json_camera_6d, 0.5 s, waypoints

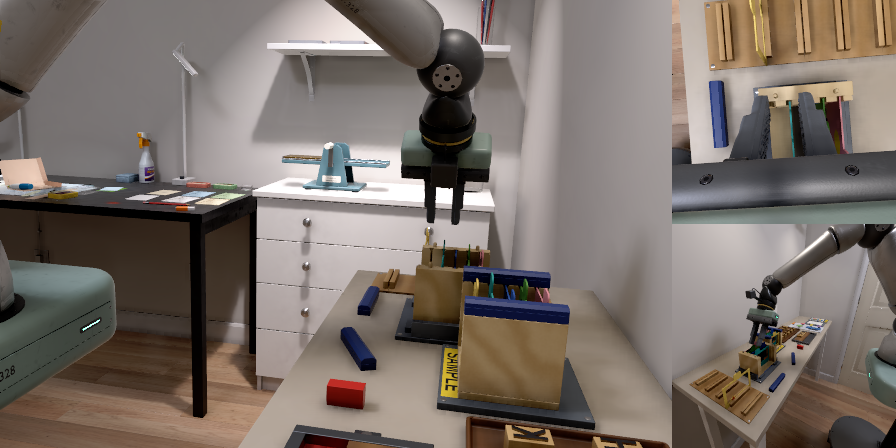R 150 -15 819, 8 76 65, 98 7 -21, 22. Base. Camera 286, 3 -98 -19
{"arm": {"position": [0.150, -0.015, 0.819], "rotation": [0.199, -0.647, 0.736, 0.976, 0.066, -0.205], "gripper": 0.022}, "base": [0.000, 0.000, 0.000]}

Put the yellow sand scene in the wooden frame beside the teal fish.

{"arm": {"position": [0.146, -0.021, 0.921], "rotation": [0.204, -0.603, 0.771, 0.977, 0.071, -0.203], "gripper": 0.022}, "base": [0.000, 0.000, 0.000]}
